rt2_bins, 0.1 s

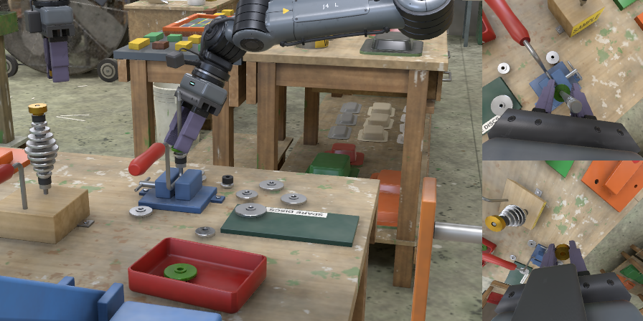R 346 -303 232, 0 0 -100, -73 -68 0, 27. L 319 -86 110, 35 -35 -87, -71 -70 0, 32. Base. Camera 1508 345 513, -91 -24 -33, -25 97 0

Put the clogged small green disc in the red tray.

0 128 128 128 128 128 128 255 128 128 134 128 128 128 254 128 128 128
